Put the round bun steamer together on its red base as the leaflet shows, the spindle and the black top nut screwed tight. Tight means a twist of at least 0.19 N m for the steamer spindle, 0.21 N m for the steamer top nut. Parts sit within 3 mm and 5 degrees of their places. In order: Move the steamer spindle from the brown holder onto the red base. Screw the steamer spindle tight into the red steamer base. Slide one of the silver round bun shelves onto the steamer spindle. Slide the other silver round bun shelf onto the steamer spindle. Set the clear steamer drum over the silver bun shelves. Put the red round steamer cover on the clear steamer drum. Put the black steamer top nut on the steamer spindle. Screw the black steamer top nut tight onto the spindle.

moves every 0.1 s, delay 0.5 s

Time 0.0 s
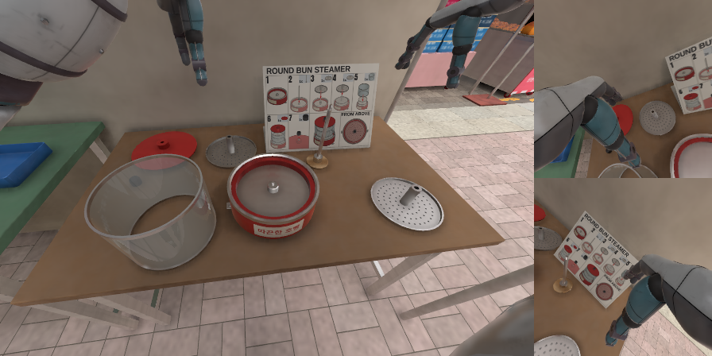C547 R600544384500600501464499593119t521486652i530630654m506630655e659485257 L460536366500600500537500407119t521513652i530370654m506370654e388545290

hold
B497502500
B490509500
B480517500
B471525500
B464530500
B462533500
B463532500
B467528501
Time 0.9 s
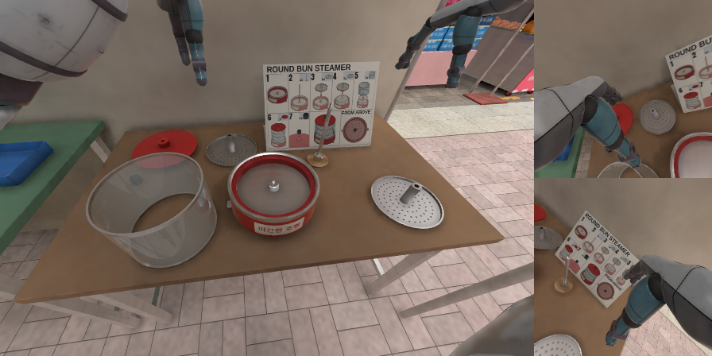C547 R599545384500600500464500593119t521486652i530630654m506630655e659484257 L460536366500600500537500407119t521513652i530370654m506370654e388544290

B474521501
B484513500
hold
hold
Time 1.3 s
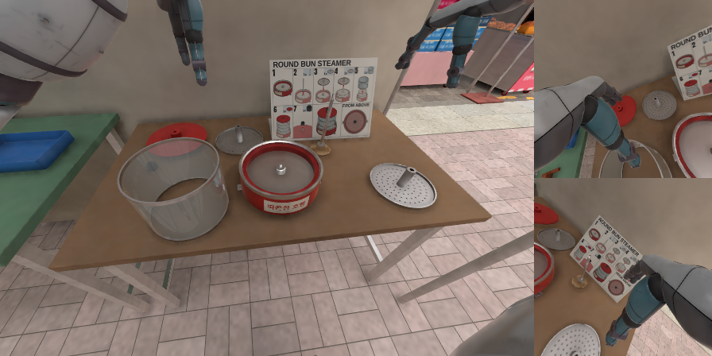C547 R600544385500600501464499593119t521486652i530630654m506630655e660485261 L460536366500600500537500407119t521513652i530370654m506370654e389545293

hold
hold
hold
hold
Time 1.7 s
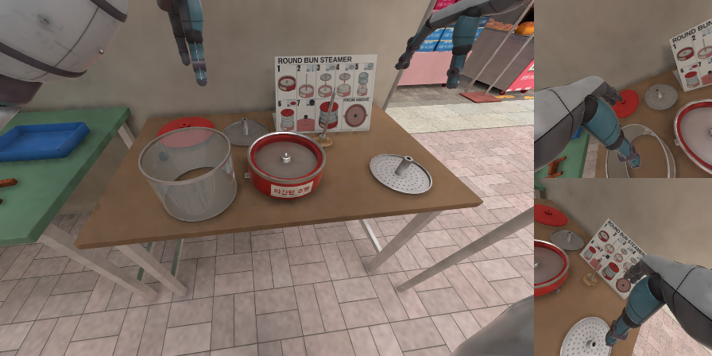C547 R600543385501600501464499593119t521486652i530630654m506630655e659485259 L460535366500600501537501407119t521514652i530370654m506370654e388545291

hold
hold
hold
hold
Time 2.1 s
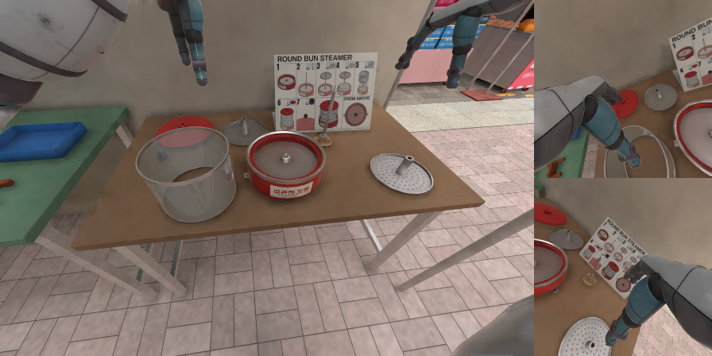C547 R600544384500600501464499593119t521486652i530630654m506630655e659485257 L460536366500600500537500407119t521514652i530370654m506370654e388545290

hold
hold
Ri501500500m501500500
Ri503500500m502500500
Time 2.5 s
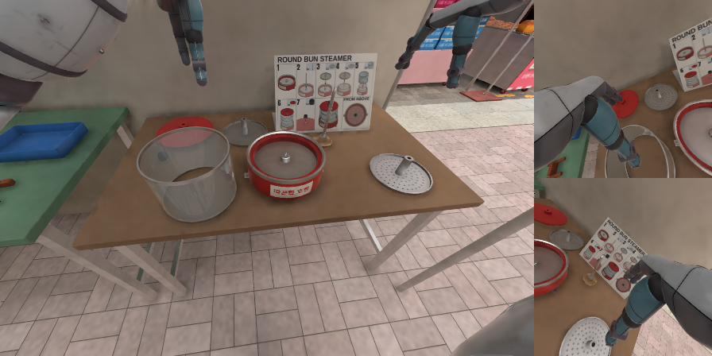C547 R600544384500600501464499593119t521486652i530630654m506630655e659485257 L460536366500600500537500407119t521514652i530370654m506370654e388545290

Rm503500500
Ri503501500
hold
hold
hold
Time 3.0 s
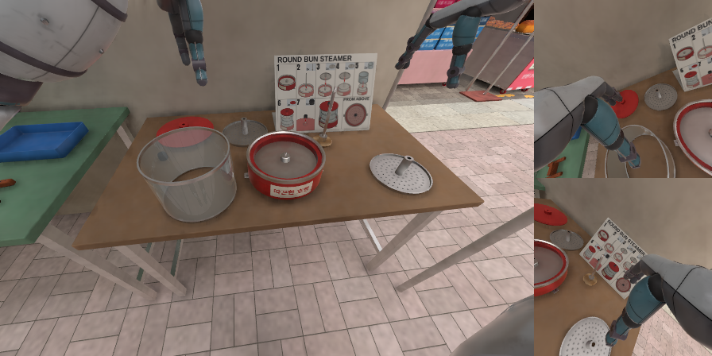C547 R600544384500600501464499593119t521486652i530630654m506630655e659485258 L460536366500600500537500407119t521514652i530370654m506370654e388545290

R497506504500500501500i500497501m500499500 L492502500500505499500e487497491
R494512509499501502500t500504501i500493501m500496500 L484504501500510498500e474493481
R490520515498502504500t500507501i500490501m500492500 L474506501500514497500e464494472
R487524519498502505500t500510501i500490500m500490500 L471507502500516495500e463498469
R484533524498502506500t500510501i500490500m500489500 L469508502500518494500e467507470
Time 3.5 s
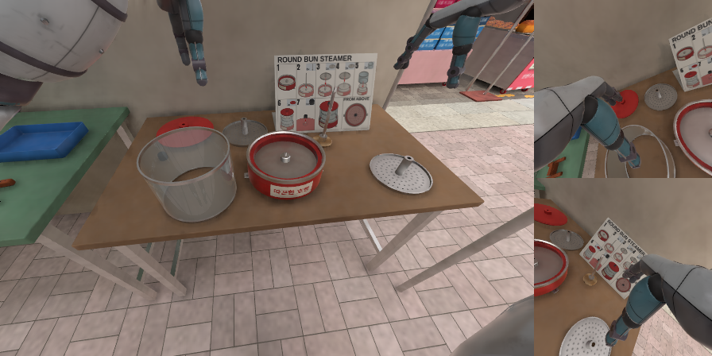C547 R600544384500600501464499593119t521486652i534630653m509630655e659485258 L460536366500600500537500407119t521514652i530370654m506370654e388545290

R483537527498502507500t500511500i500490500m500489500 L470508502500519494500
R481540529498503508500t500511500i500490500m500489500 L470508502500519495500
R481540529498503508500t500510500i500489500m500489500 L470508502500518495500
R482536526498503507500t500510500i500489500m500489500e498533530 L472507502500516495500
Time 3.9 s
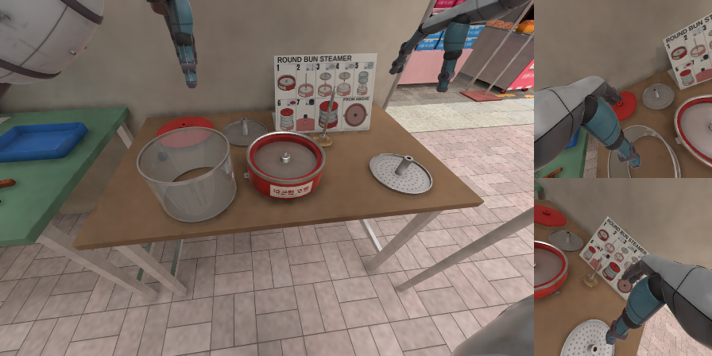C547 R597548388498600500465499594114t522490653i534623655m509626654e659487262 L455537366502600500525500403119t521514652i530370654m506370654e380543284

R485532522499503506500t500511500i500489500m500489500e496524525 L475506501500515496500
R486530520499503506500t500510500i500490500m500489500e489503523 L478505501500514497500
R485530520499502507500t500509500i500495500m500495500e482487524 L479506500500514496500
R483531521499502507500t500502500i500497500m500495500e479485527 L478506501500513496500
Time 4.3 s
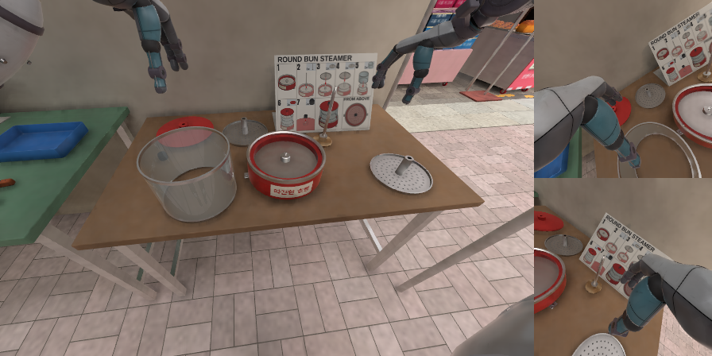C547 R590562398488599496467500595087t522504653i534610655m509612654e659497275 L443540367508600499500499400119t521514652i530370654m506370654e369547274

R482532522499503506500t500502500e481496528 L478506502499511497500
R482534521499503506500t500498500m501500500e484507527 L482504502499508498500
R483534518499503507500t500507499i500496499m500497499e486513526 L488504501499505499500
R484530515499502506500t500502500i500499500m500499500 L494501500
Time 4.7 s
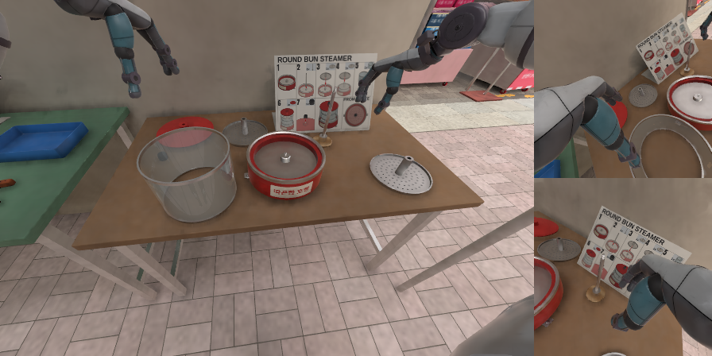C547 R583576407479597493471500596061t522516653i534596655m509599655e656506286 L433542367512599496478499403119t521514652i530370654m506370654e364552267

R485524511500502504500t500504500i500498500m500497500
R487519506500501502500t499500500i500502500m500500501
R490512503
R495505501501500501500m500501500 L500500500
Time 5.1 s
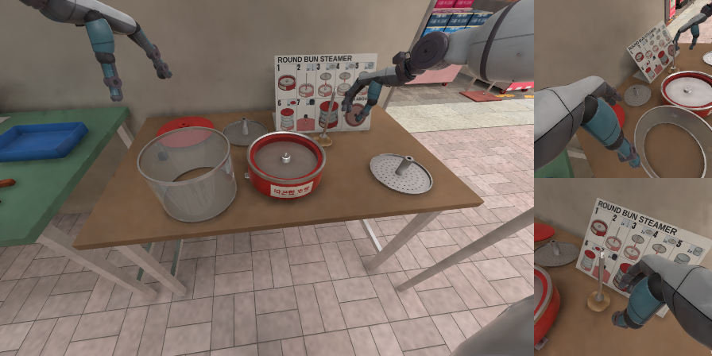C547 R575589416470595491474501597054t522519653i534594655m509594655e648504298 L425544368516599493462500407119t521514652i530370654m506370654e363555265

hold
hold
hold
R494505499t500501500i500499500m500498500
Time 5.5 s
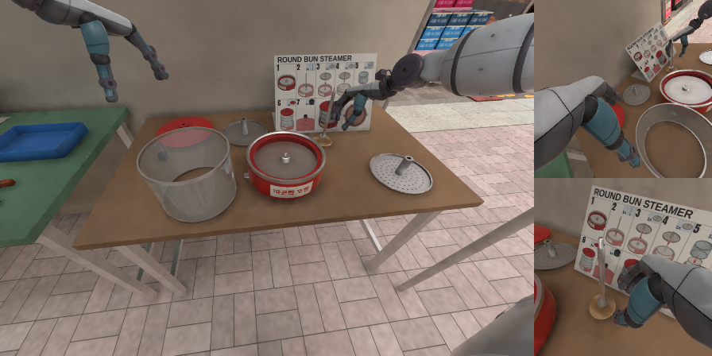C547 R569600420464593490476501597049t522523653i534592655m509592654e643508306 L423545368516598493461500408119t521514652i530370654m506370654e362555264

R489510498t500505500i500496500m500495500
R483517497m500495500
R480520496i500496500
R480523496t501503500i500499500
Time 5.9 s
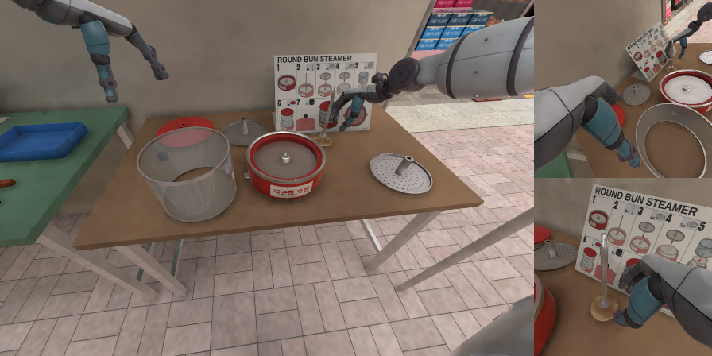C547 R568602421464593491476500597050t521523653i534593654m509593655e643508306 L423545368516598493461500408119t521514652i530370654m506370654e362555264

R484522497t501510498i499496499m500495498
R490518498t500499500i500501500m500499500
R494514498t500504499i500497500m500497499
R497507499t499495501i500500501m500502501
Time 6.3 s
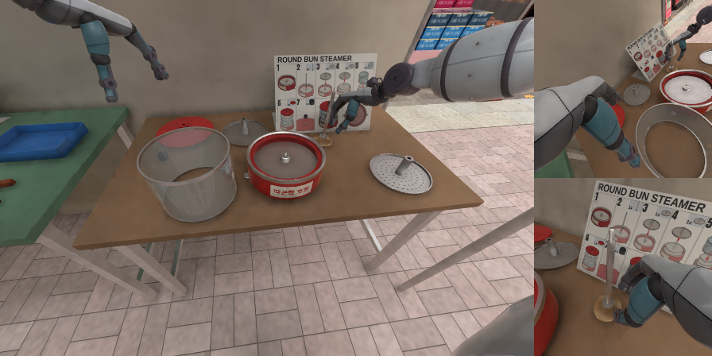C547 R565604420464593491476500597045t521525653i534591654m509590655e641508309 L424545368516599493461500408119t521514652i530370654m506370654e362555264

R499503500
Rt500497501m500503502
hold
Rm500504502
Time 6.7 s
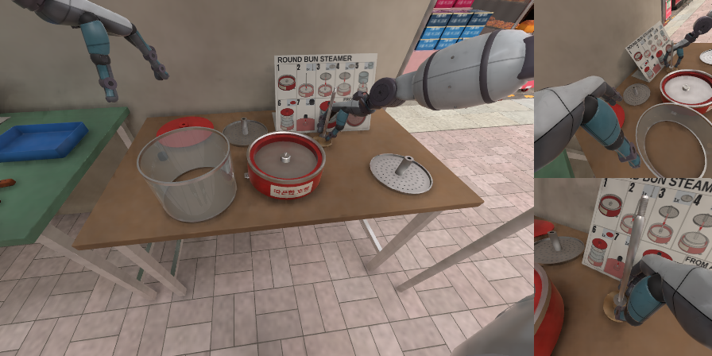C547 R558613419464593491476500597034t522532652i533587654m509586654e636507314 L424545368516599493461500408119t521514652i530370654m506370654e362555264

R499503500t500504500i500496500m500499501
R499505500499500500500t500506500i500495500m500497501
R498505500i500494500m500497501
Rt500505500i500494500m500497501
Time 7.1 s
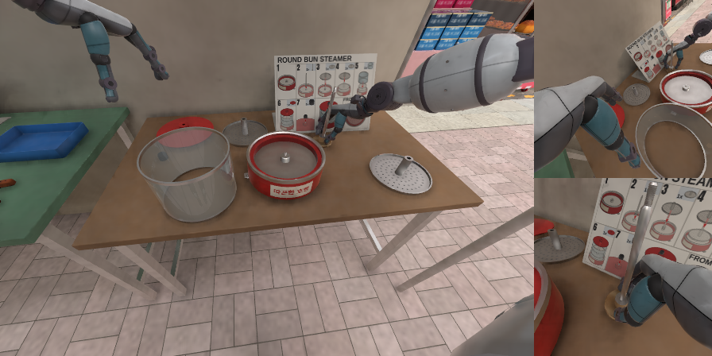C547 R557615419464593492476499597038t521528653i533587655m509585654e635508315 L424545368516598493461500408119t521514652i530370654m506370654e362555265

Rt500499500i500494500m500497501
R500505499i500494500m500497501
Ri500497500m500497501
Ri500500499m500496501
hold
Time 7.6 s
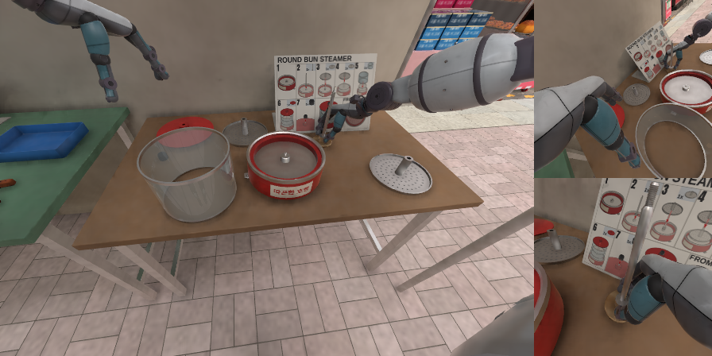C547 R556615419464593492476499597029t521532654i533582655m509582653e635508315 L424545368516599493461500408119t521514652i530370654m506370654e362555265

Rm500496501
Rt501507499i500498500m500499500
Rt502518496i499492499m499494498
Rt503528491i498487496m499490495
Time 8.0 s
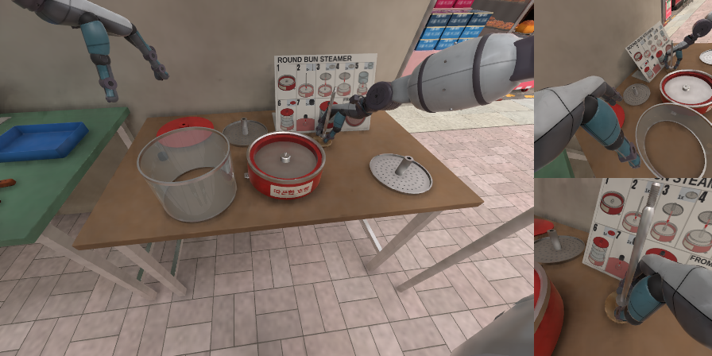C547 R556615419464593492476499597027t521531654i533577655m509579654e634508315 L424545368516598493461500408119t521514652i530370654m506370654e362555265

Rt503530490i498486495m499487495
R501505499i498486495m499487495
hold
hold
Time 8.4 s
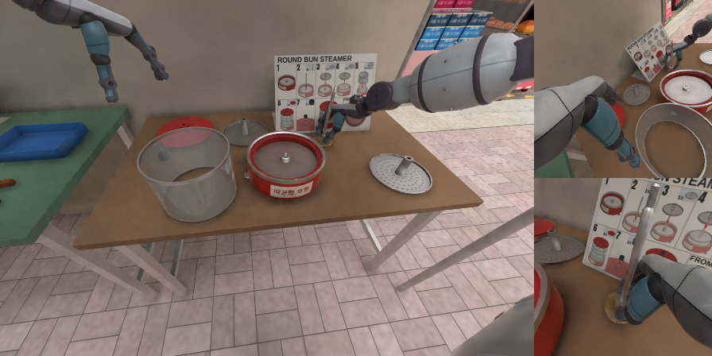C547 R556615419464593492476499597026t521532653i533577654m509578654e634508315 L424545368516598493461500408119t521514652i530370654m506370654e362555265

R501498499
R501491499
R500480500499496500500e507500493
R499471500500491500500
R498468499500486500500t502525493i498487496
R497469497500482500500t502522494i498488496m500489496
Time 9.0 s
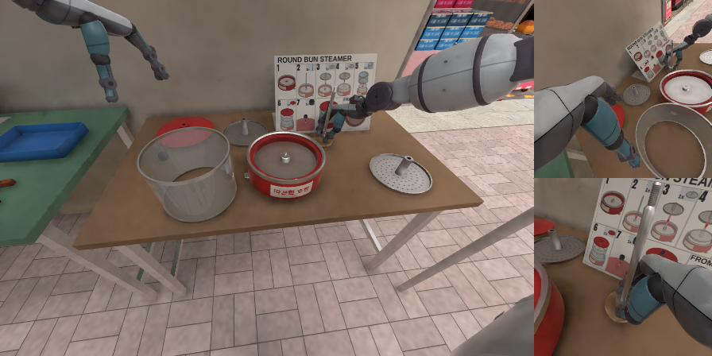C547 R556616419464593492476499597022t521535653i534576654m509578653e635508315 L424545368516598493461500408119t521514652i530370654m506370654e362555265

R493472494500480500500t502525492i498487495m499488495
R490474492500480500500t503528491i498486495m499487495
R487475489500480500500
R487476487500479501500
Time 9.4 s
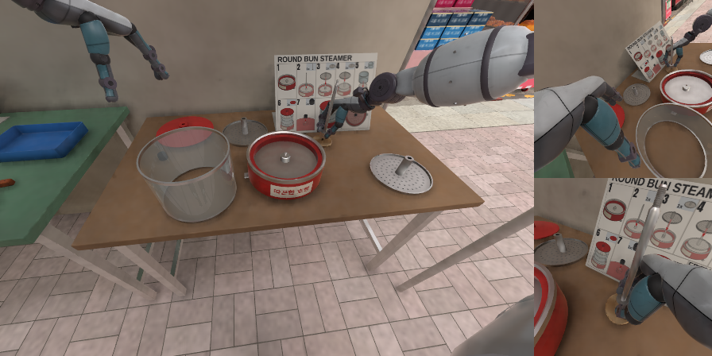C547 R556609419464593489471500596022t521535653i534576654m509578654e637508313 L424545368516598493461500408119t521514652i530370654m506370654e362555264

R485478486500479501500
R484482485499479500500
R482485483499480500500
R481488481499480500500
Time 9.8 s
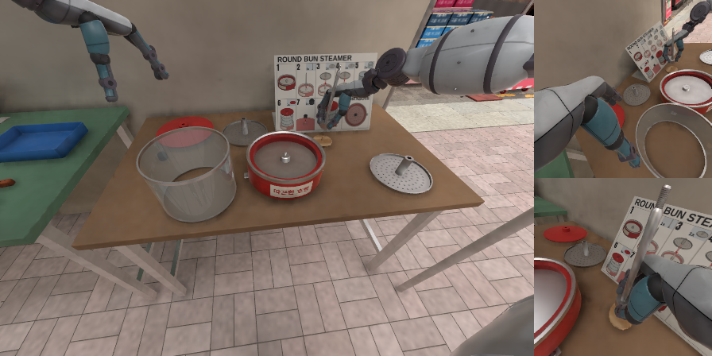C547 R554598416469593481447500585022t521535653i534576654m509577654e640514311 L424545368516599493461500408119t521514652i530370654m506370654e362555264

R480491480500480500500
R479494479500479500500
R479497479499479500500
R478498479499479500500
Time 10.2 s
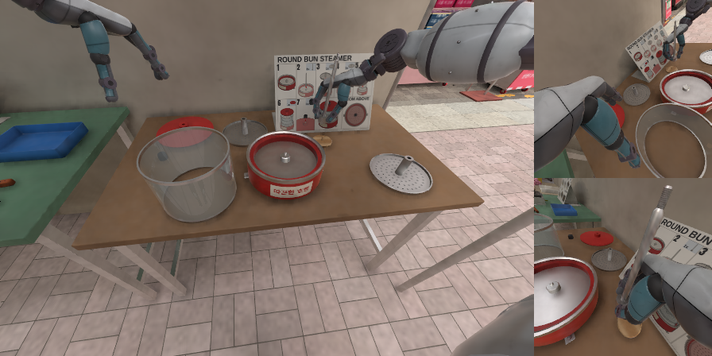C547 R548589410476593473425500566022t521535653i534576654m508577654e638515314 L424545368516599493461500408119t521514652i530370654m506370654e362555264

R478500479499480500500
R478500479500480500500
R479502478500480499500
R479502478499480500500
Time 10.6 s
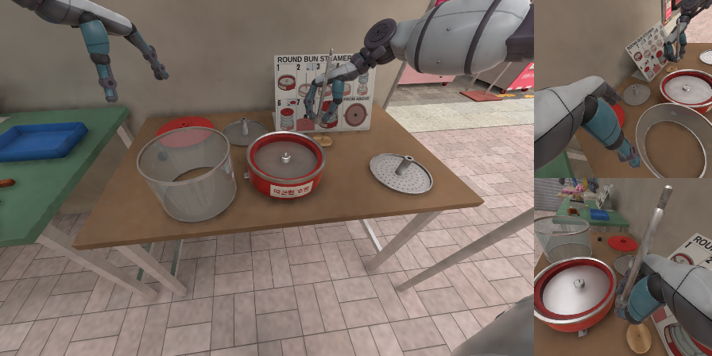C547 R541585402485594468410500543022t521535653i534576654m508577654e633514318 L424545368516599493461500408119t521514652i530370654m506370654e362555264

R479503479499480500500
R480504479499480500500
R479504479500480499500
R479505479500480499500
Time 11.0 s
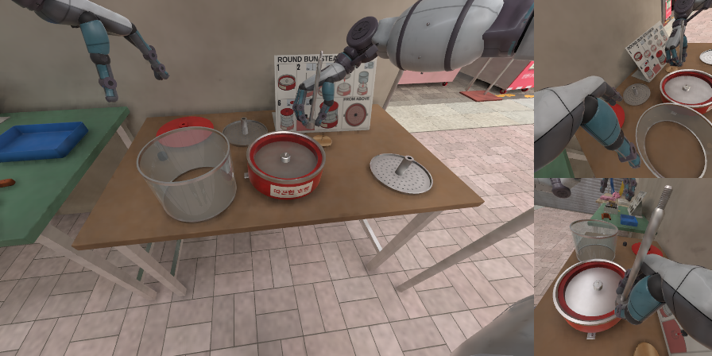C547 R532585393495593465401500515022t521535653i534576654m508577654e627513323 L424545368516598493461500408119t521514652i530370654m506370654e362555264

R480507479500481500500
R481509480499484500500
R486511484499490500500
R491511490500495500500
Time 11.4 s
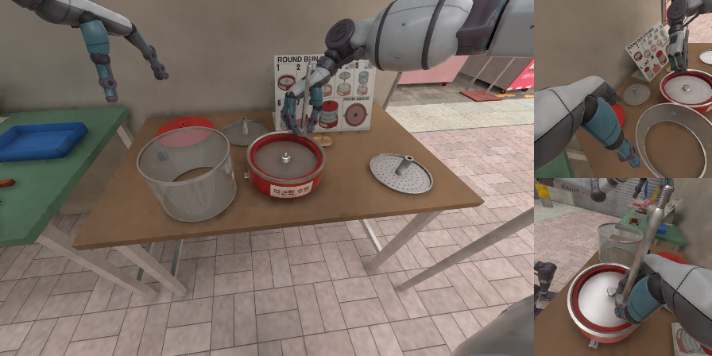C547 R524586384505593465401500487022t521535653i534576654m508577654e619512329 L424545368516599493461500408119t521514652i530370654m506370654e362555264

R496507496
hold
hold
hold
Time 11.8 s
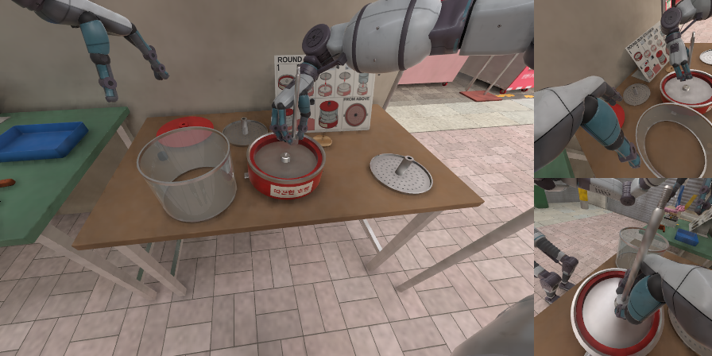C547 R517589376515593468408501462022t521535653i534576654m508577654e610512334 L424545368516598493461500408119t521514652i530370654m506370654e362555264

R499500500
R497501499501500501500
R496502499
R496502499502500501500i497485495
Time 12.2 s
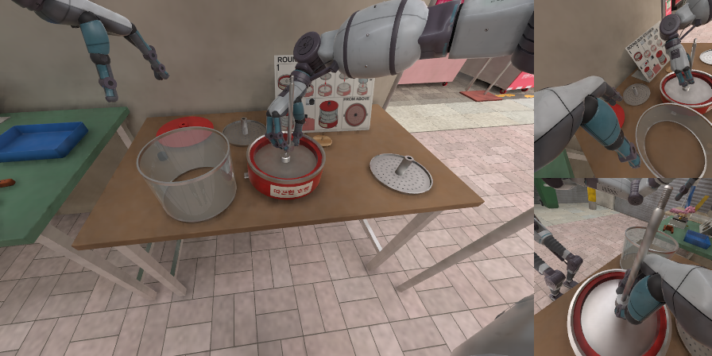C547 R514592373516593468410501457022t521535653i534576654m508577654e608512335 L424545368516598493461500408119t521514652i530370654m506370654e362555264

R497502500
R498503500
R500504500
R500505500
R500505500
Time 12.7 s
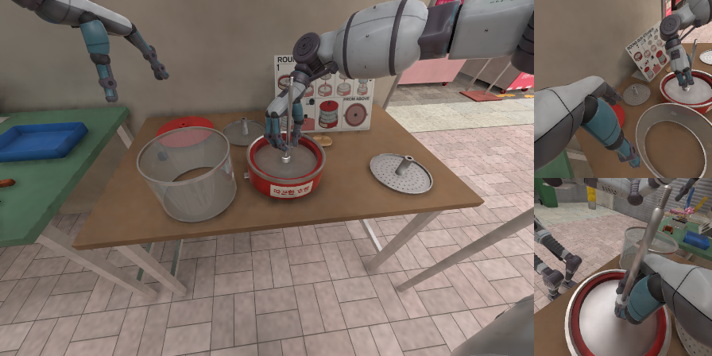C547 R513593373515594469410501457022t521535653i534576654m508577654e608512335 L424545368516598493461500408119t521514652i530370654m506370654e362555264

R500505500
R500504500
R500504500
R500505500
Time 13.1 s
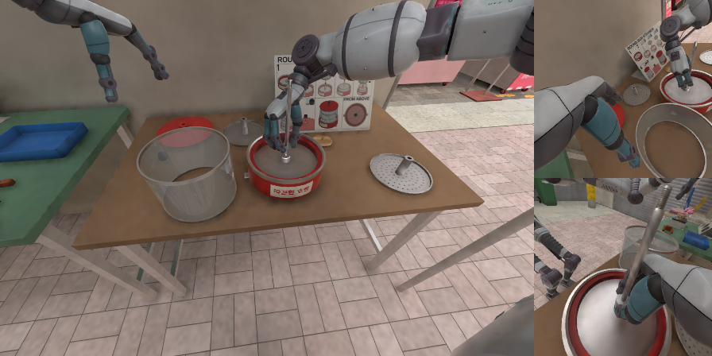C547 R512594373515594470409501458022t521535653i534576654m508577654e608513335 L424545368516598493461500408119t521514652i530370654m506370654e362555264

R500505500
hold
R500502500
hold
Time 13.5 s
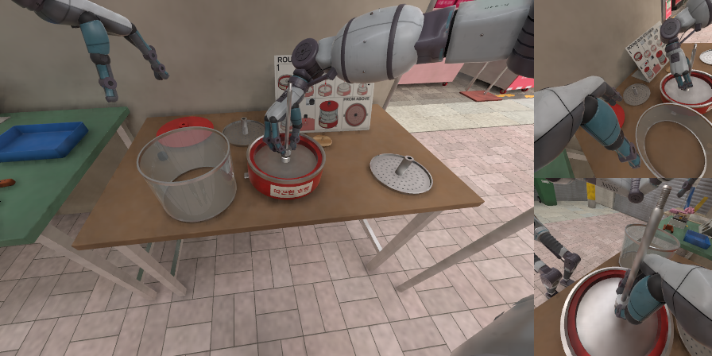C547 R512596373515594470410501457022t521535653i534576654m508577654e608514336 L424545368516598493461500408119t521514652i530370654m506370654e362555264

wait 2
Re504510500
Re509520499
Re510525499
Re510527499
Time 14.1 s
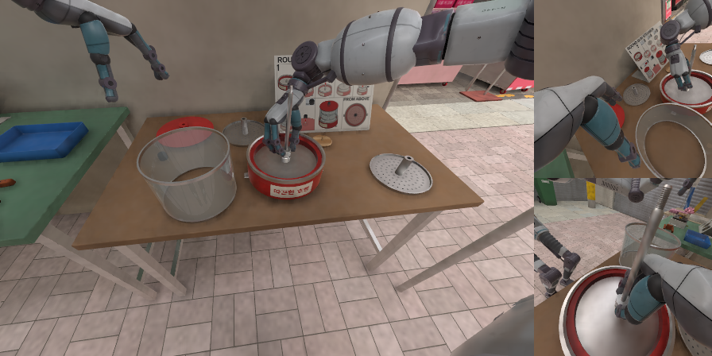C547 R512597373515594470410501457022t521534653i534575654m508577654e608514336 L424545368516598493461500408119t521514652i530370654m506370654e362555265

Re511535499 Le500499500
Re513545499
R502502501e511540498
Re505528499
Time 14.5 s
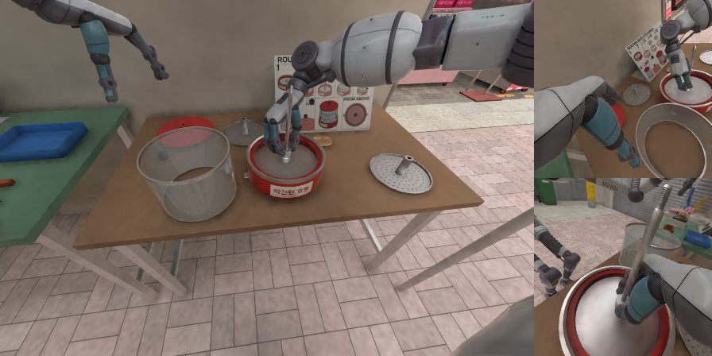C547 R512597373515594470410501457022t521534653i534575654m508577654e609517336 L424545368516598493461500408119t521514652i530370654m506370654e362555265

Re503523499
Re501523500
Re502517499
hold
